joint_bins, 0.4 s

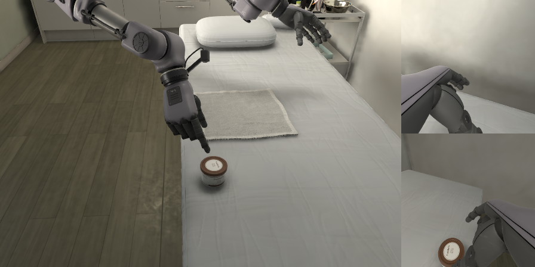R joints -37 -1 114 152 43 -101, 274 -194 145, 31 24 -92, 55 -84 -4, 57, tips 15 -2 125, 25 95 126, 5 43 74, -11 40 66, -27 37 60. L joints -39 17 101 -58 -21 148, 325 360 227, 67 -32 -66, -42 -91 2, 96, tips 15 12 123, 26 -105 124, 5 -106 125, -16 -106 122, -40 -102 103. Torso joints 679. Base. Camera 631 -699 603, -47 65 -59, 81 58 0

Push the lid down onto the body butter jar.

113 141 152 137 138 131 189 128 123 127 128 133 127 128 128 128 128 128 128 128 128 128 128 128 128 128 128 128 255 128 128 128 128 128 128 128 128 128 128 128 128 128 128 128 128 128 128 128
